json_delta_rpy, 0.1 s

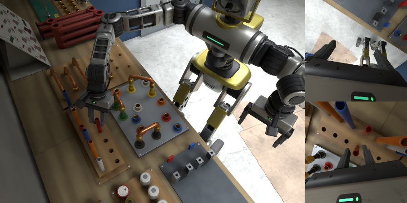R 597 -166 910, 29 12 -95, 40 -91 0, 35. L 320 310 1043, 0 0 -100, 0 -100 0, 110. Base. Camera 827 283 1682, -46 -37 -81, -66 75 4

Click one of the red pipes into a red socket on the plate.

{"right": {"grip": 0.00}}
